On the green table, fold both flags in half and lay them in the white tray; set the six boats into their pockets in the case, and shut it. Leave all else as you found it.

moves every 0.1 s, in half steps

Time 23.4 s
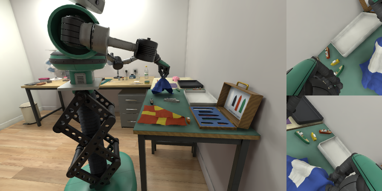C517 R536545497502600501599498517000t520536623i524548625m505540622r490543556l478542551e500497407 L540544546502600499405502532000t515456623i525452624m506452624r490460564l479461557e437517548

R499502497 L500512496t501496497i498499499m500498499l501500500
R499506497 L500526491500502500500t500515501i501483502m500483502r500500501l500500502
R500510496 L500544485t500527501i501474501m500472502r500500502
R501512494 L499554482500504500500t500530502m500478501r500500502
R500514491 L499560482t500520501i499482500m500483500r500500502l500500502
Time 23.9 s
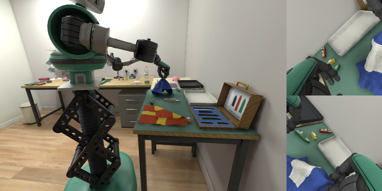C517 R536546496502600501599498517000t520536623i524548625m505540622r490543556l478542551e500498406 L540552543501600499406502533035t515478624i525429626m506428626r490460565l479461558e436520546

R500516491 L499560482501504498500t500508500i499492499
R500518491 L498556480i499496499m500496500
R500518491 L499550478500504500500
R499518493 L499542478
R501520494 L501532478500502500500
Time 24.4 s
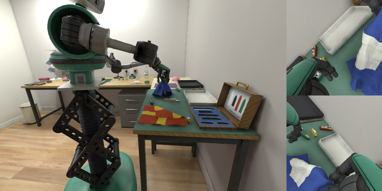C517 R536551494502600501599498517000t520536623i524548625m505540622r490543556l478542551e500501404 L540565539502600499407502536050t515486624i524421625m506421625r490460566l479461560e435525543

R501522494 L501526478500502500500
R500522491 L501524478500504500500
R499518493 L501522478
R501516494 L500520480
R500512496 L499514487500502500500
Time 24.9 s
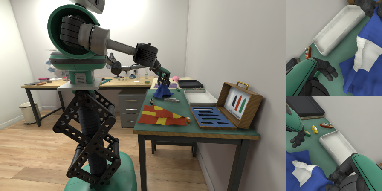C517 R536556492502600501599498517000t520536623i524548625m505540622r490543556l478542551e499503403 L540572533501600499408502538050t515486624i524421625m506421625r490460566l479461560e435527541

R500508496 L499508493
hold
L501500498
hold
L500498500
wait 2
L501504494500496500500
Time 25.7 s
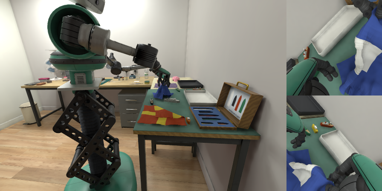C517 R536557492502600501599498517000t520536623i524548625m505540622r490543556l478542551e499504402 L540573532502600499408502539050t515486624i524421625m506421625r490460566l479461560e435528540

L502510486500494500500
L503516479500490500500
L503520477502490501500
L503522477500490500500
L504524482501492498500
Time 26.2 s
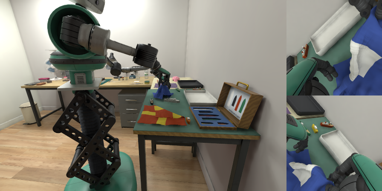C517 R536557492502600501599498517000t520536623i524548625m505540622r490543556l478542551e499504402 L541577528501600500405501532050t515486624i524421625m506421625r490460566l479461560e434530538

L500524489
L501524494500498500500
L499520497
R500500500 L500518500
L500514500
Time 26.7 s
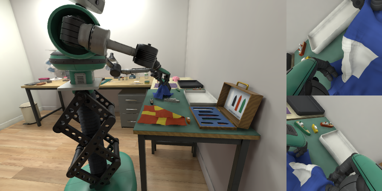C517 R536557492502600501599498517000t520536623i524548625m505540622r490543556l478542551e499504402 L541583526502600499404502529050t515486624i524421625m506421625r490460566l479461560e434532536

L500510500
hold
Lt500499500
Lm501499500
hold
Lt500498500
L498506499t500496500i500503500m500502500
L498504499t500495500i500505500m500505500
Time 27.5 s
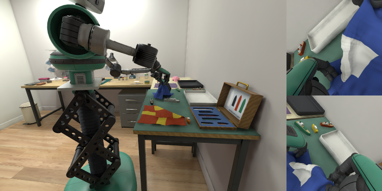C517 R536557492502600501599498517000t520536623i524548625m505540622r490543556l478542551e499504402 L542584526502600499404502529050t515487624i524421625m507421625r490460566l479461560e434532536

hold
Lt500495500i500505500m500505500
Li500505500m500505500
Lt500495500i500505500m500505500
Lt500499500i500505500m500505500
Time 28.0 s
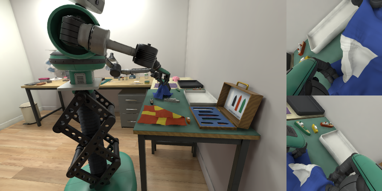C517 R536557492502600501599498517000t520536623i524548625m505540622r490543556l478542551e499504402 L541584526502600499404502529043t515486624i524429625m507428625r490460566l479461560e434532536

Li500505500m500505500
Li500505500m500505500
Li500505500m500505500
Li500505500m500506500
L497504501i500505500m500506500
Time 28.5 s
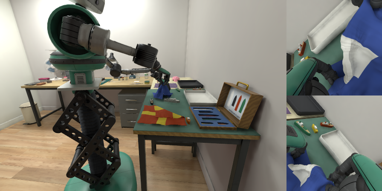C517 R536557492502600501599498517000t520536623i524548625m505540622r490543556l478542551e499504402 L542583525502600499404502529038t515487624i524436625m507432626r490460566l479461560e434532536

L497504501i500505500m500506499
Li500505500m499501499
Li500505500
Li500506500
Li500506499
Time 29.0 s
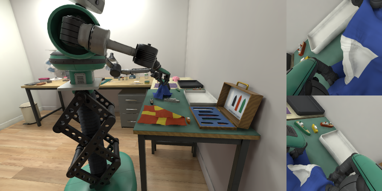C517 R536557492502600501599498517000t520536623i524548625m505540622r490543556l478542551e499504402 L542583526502600499404502529032t515485624i524442626m506434625r490460566l479461560e434532536

Li499508499
Lt501490499i498505498m500503499
Lt502476496i497511496m500509497r500500498l500500498
Lt503463489i496516492m500516493r500500497
Lt504463487i496516492m500516493l501500497
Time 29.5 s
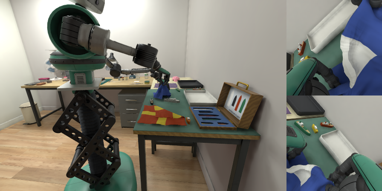C517 R536557492502600501599498517000t520536623i524548625m505540622r490543556l478542551e499504402 L541584526502600499404502529004t516467622i522453623m506443622r490460564l479461558e434532536

Lt503474489i496514494m499512495r500500497l501499497
Lm499508498r500500497
Lt503474489i494516493m499509497r500500497l500500498
Lt503472488i494517492m500509497r500500497l500500498
Lt503470487m500510496l500500498
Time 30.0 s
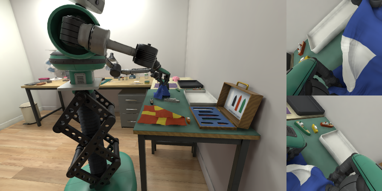C517 R536557492502600501599498517000t520536623i524548625m505540622r490543556l478542551e499504402 L541584526502600499404502529000t516467622i523453624m506450621r490460560l479460555e434532536

Lm499510496r500499497l500499498
Lt504467486m498511496l500499498
Ll500499498
Lt503466485m497510495r499499498
Lm497511493l500499499
Lt503466484r499499499
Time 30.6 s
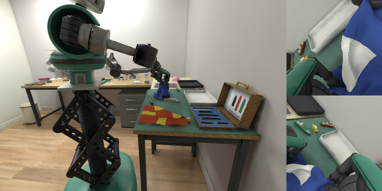C517 R536557492502600501599498517000t520536623i524548625m505540622r490543556l478542551e499504402 L541584526502600499404502529000t516467623i523453625m507453623r490459556l478459552e434532536

L498500499r500498499
L500494500
L499486502
R500498500 L500474504
R500496500 L500468511
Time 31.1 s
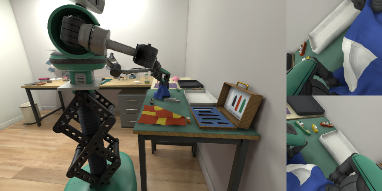C517 R536557492502600501599498517000t520536623i524548625m505540622r490543556l478542551e499504402 L541581526502600499404502529000t516467623i523453625m506453622r490457556l478458551e434531537

R500492500 L501464518
R500492500 L500462524
R500492500 L500462526500502500500
R498492499 L500466526
R498492499 L499470522500502500500
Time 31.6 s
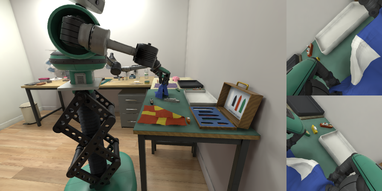C517 R536556492502600501599498517000t520536623i524548625m505540622r490543556l478542551e499503402 L541572532502600499405502530000t516466623i523453625m506453622r490457556l478458551e434528540

R500494500e504490502 L499478517
L500486509
hold
hold
hold
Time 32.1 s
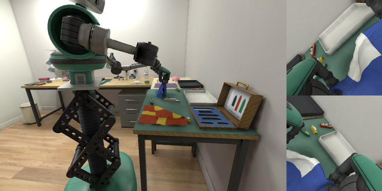C517 R536555492502600501599498517000t520536623i524548625m505540622r490543556l478542551e500502402 L541569534502600499405502531000t516466623i523453625m506453622r490457556l478458551e435527541

hold
R498492504 L499482506
R499484506 L497462516
R500474511 L496440524
R499472513 L496430529500502500500
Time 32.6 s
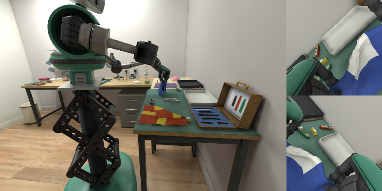C517 R536551494502600501599498517000t520536623i524548625m505540622r490543556l478542551e500501403 L541560538502600499405502531000t516466623i523453625m506453622r490457556l478458551e435525543

R498470514 L497424531
R500468515 L497426531e507468523
R501472512 L497434527
R500478509 L497446521
L498470510
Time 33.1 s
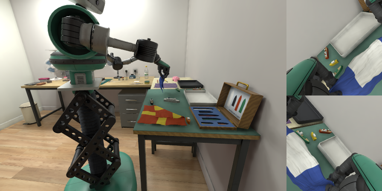C517 R536545497502600501599498517000t520536623i524548625m505540622r490543556l478542551e500498407 L540544544502600500405502531000t516466623i523453625m506453622r490457556l478458551e436518548

R499494502 L500488504
hold
hold
hold
hold
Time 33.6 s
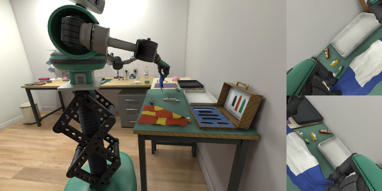C517 R536545497502600501599498517000t520536623i524548625m505540622r490543556l478542551e500498407 L540544545502600500405502531000t516466623i523453625m506453622r490457556l478458551e437517548

hold
B501501498
B504508490
B511520477
B518534462
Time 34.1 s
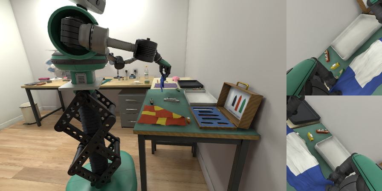C517 R540544496502600501599498512000t520536623i524548625m505540622r490543556l478542551e500498408 L546543543502600500407502536000t516466623i523453625m506453622r490457556l478458551e441518551

B525544450
B529551441
B532554436
B532554435
B530551438
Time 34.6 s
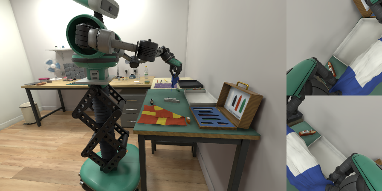C517 R560545498502600500600498491000t520536623i524548625m505540622r490543556l478542551e502498418 L577544543502600499416502555000t516466623i523453625m506453622r490457556l478458551e474517571

B526545446
B520536457
B514525471
B507512485
hold
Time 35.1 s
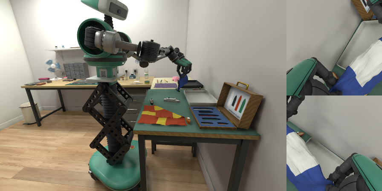C517 R572545496501600500598499480000t520536623i524548625m505540622r490543556l478542551e504498425 L593544539501600499423502564000t516466623i523453625m506453622r490457556l478458551e497517579

hold
hold
hold
hold
hold
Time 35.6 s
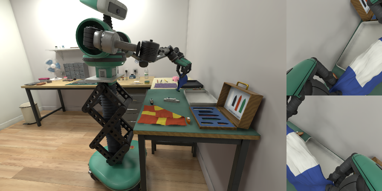C517 R571545495502600500598498480000t520536623i524548625m505540622r490543556l478542551e504498424 L592544538501600499423502564000t516466623i523453625m506453622r490457556l478458551e497517579

L498498499
hold
hold
hold
hold
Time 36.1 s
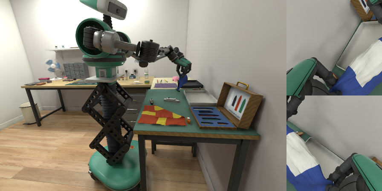C517 R571545495502600500598498480000t520536623i524548625m505540622r490543556l478542551e504498424 L592544538501600499423502564000t516466623i523453625m506453622r490457556l478458551e497517579

R515500485499498497500 L513500486497498497500
R532500466499494493500 L524500469494494493500
R549502447497492488500 L536502452493492490500
R560504439497490486500 L543504447492490488500
R568504434498488484500 L548504440490488487500
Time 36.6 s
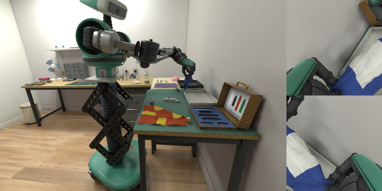C517 R582545484510599498598490486000t520536623i524548625m505540622r490543556l478542551e503498419 L600544528509599494420511559000t516466623i523453625m506453622r490457556l478458551e500519573

R571504433499488482500e493496460 L550504441491488485500
R571504433499486482500 L552504442490486483500
R571504433499486482500 L550506441490486483500
R571504433499488482500 L550504441492486483500
R573504434499488482500 L552504442492488483500
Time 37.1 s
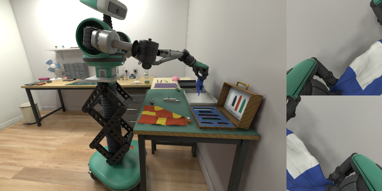C517 R601546466526597499597474497000t520536623i524548625m505540622r490543556l478542551e502498410 L614545513523597487416526547000t516466623i523453625m506453622r490457556l478458551e505521561

R571508437501488483500 L551508444492488483500
R565512441501488483500 L547512447493488486500
R553522453502490486500 L538522458495490487500
R541532466500492489500 L529530469496492489500
R521542483501496494500e501512518 L514544484
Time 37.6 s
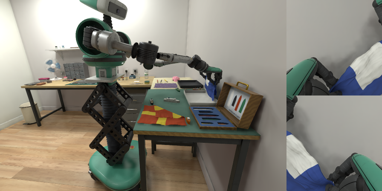C517 R616551454537593502593463506000t520536623i524548625m505540622r490543556l478542551e501500411 L624551501533593484415537539000t516466623i524453625m506453622r490457556l478458551e509520549

R502550496 L500550496499498497500
R484550502 L483552504
R472548505 L472548505
R464542506 L464542506
R459540508 L459540508
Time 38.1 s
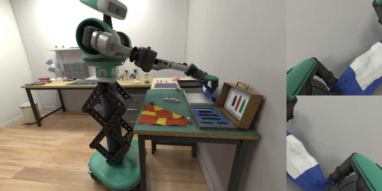C517 R610564455537593502593463506000t520536623i524548625m505540622r490543556l478542551e499506411 L619563502534593484416538538000t516466623i524453625m506453622r490457556l478458551e505526549

R455538509 L455538509
R455536509 L455534509
R455532509 L456532507
R455532509 L456532507
R456532507e481518479 L456532507
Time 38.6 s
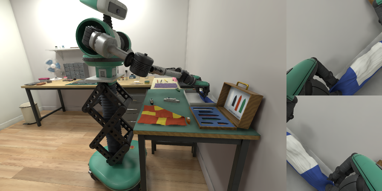C517 R599573457537593502593463506000t520536623i524548625m505540622r490543556l478542551e493513404 L607572504534593485416538538000t516466623i524453625m506453622r490457556l478458551e494534555

R455532509e483516479 L455530509
R457530508 L457530508
R457528508 L457528508
R464522506 L464524506
R472518505 L472520505
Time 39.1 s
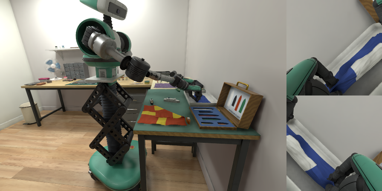C517 R588580459537593502593463506000t520536623i524548625m505540622r490543556l478542551e489518400 L597579506534593485416538538000t516466623i524453625m506453622r490457556l478458551e485540560

R486510503 L484510502
hold
R500500500
hold
Rt500529487i494483492 Lt503467485m498511494
Rt499521492i496490495m500498497r500499502l500499501 L500500500t502475491i497509496m499505497r500501502l501501501
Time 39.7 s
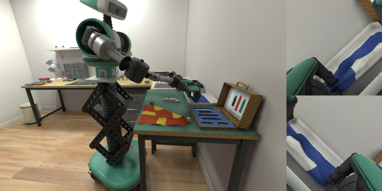C517 R587581459537593502593463506000t520536623i524548625m505540622r490543556l478542551e488519400 L596580506534593485415538538000t516466623i524453625m507453623r490457556l478458551e483541561

R497500501t497506499i500506501m501513502r500498507l501499503 Lt500491498i500494501m500492501r500502506l500501503
Rt496495501i500514500m501523503r500498506l501497506 Lt499503501i501486501m500484503r500501506l501503506
Rt496493501i501516500l501498507 Lt499506501i500484500m500484503r500502508l501502507
Rt497489502i501516500m502516502r500500502 Lt499510501i500485499m500487502r500501505
Rt499495501i500506500m501506501r500500502 Lt499505500i499494499m500496500l500500502
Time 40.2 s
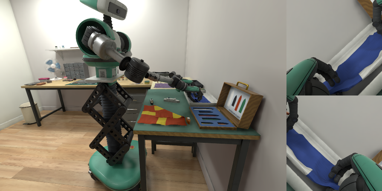C517 R587581459537593502593463506021t515529624i524566626m506564625r490541563l479539558e488519400 L596580506534593485415538538021t515471624i524435625m506434626r490460565l479461559e483541561

Rm500502501r500500502l500500502 Li500499500r500500501l500500501
Rr500500502l500500501 Lr500500501
Ri500498500r500500502 L496500500m500501500
R496498500 L493498501
R488496501 L488496501
R481494503 L485494504
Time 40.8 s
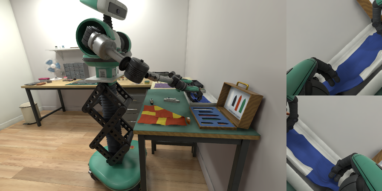C517 R586581459537593502593463506020t515529624i524564625m506565626r490541566l479539560e487519399 L595580506534593484416538538021t515471624i524435625m506435625r490460566l479461559e482541561

R477490503 L478490506
R474482504 L473482506
R472470505 L472470503
R473456506e495482476 L475454502
R480440502e500472474 L481438505
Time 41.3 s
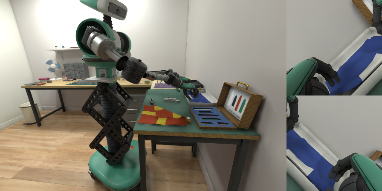C517 R580574460537593502593463506020t515529624i524564625m506565626r490541566l479539560e485518394 L588574508534593485416538538021t514471624i524435625m506436625r490460566l479461560e477542565

R486430503e502470475 L486430503
R488434501e503474479 L488434501
R493442501e503478484 L493442501
R497464501e503486493 L496464500
Re502494496
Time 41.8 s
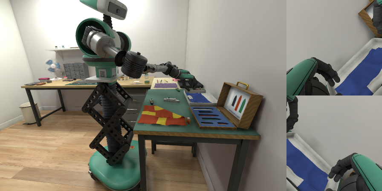C517 R577559461537593502593463506020t515529624i524564625m506565626r490541566l479539560e486512390 L586559508534593485415538538021t514471624i524435625m506436625r490460566l479461560e478540568

hold
hold
R513510499
R529520498
R545530496501500503500
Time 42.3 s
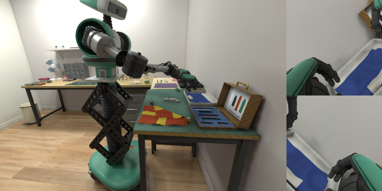C517 R580561461537593502593463506020t515529624i524564625m506565626r490541566l479539560e487512391 L586559508534593485416538538021t514471624i524435625m506436625r490460566l479461560e478540568

R555536494
R562540492
R562542492499500502500e524502545
R560542493e524500550
R554540495499500502500
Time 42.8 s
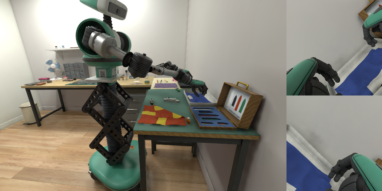C517 R595572459535594502594465506020t515529624i524564625m506565626r490541566l479539560e492513402 L586559508534593485415538538021t514471624i524435625m506436625r490460566l479461560e478540568

R541538496
R528534497
R512530497
R504524500
R500518500
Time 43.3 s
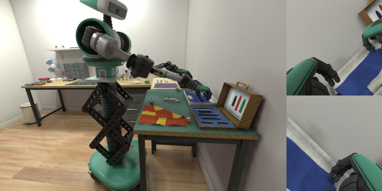C517 R601581458534594502594466506020t515529624i524564625m506565626r490541566l479539560e494515411 L586559508534593485416538538021t514471624i524435625m506436625r490460566l479461560e478540568

R500512500
R500506500
hold
hold
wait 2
R504504500t500497501
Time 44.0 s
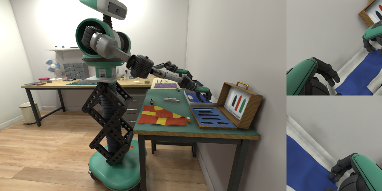C517 R601582458534594502594466506018t515531624i524564625m506565626r490541566l479539560e494516412 L585559508534593485416538538021t514471624i524435625m506436625r490460566l479461560e478540568

R511502500
R517502501
R522502501 L502500501
R521500503
R519496502
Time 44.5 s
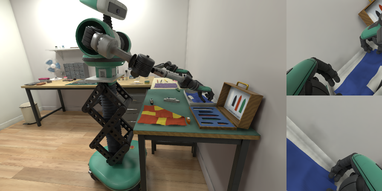C517 R605582458534594502594466506020t515529624i524564625m506565626r490541566l479539560e496515417 L586559508534593485416538538021t514471624i524435625m506436625r490460566l479461560e478540568

R513486501
R504474502t501498500
R481462503t501500500
R458454501t500501500e488488432
R431450503501500498500e479490414
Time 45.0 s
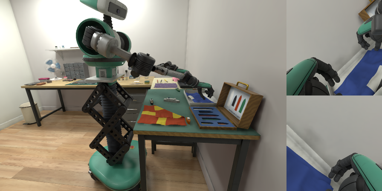C517 R603574459534594502594466506021t515528625i524564625m506565626r490541566l479539560e496513411 L586559508534593484415538538021t514471624i524435625m506436625r490460566l479461560e478540568

R415448504502500496500e470494413
R405450507e465496421
R408452506501500498500e466494433
R421458507
R437470505500500500500
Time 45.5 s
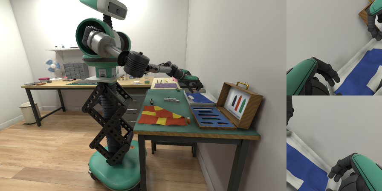C517 R582562460537593502593463505020t515529625i524564625m506565626r490541566l479539560e488511392 L586559508534593485416538538021t514471624i524435625m506436625r490460566l479461560e478540568

R463482504
R487494501
hold
hold
hold
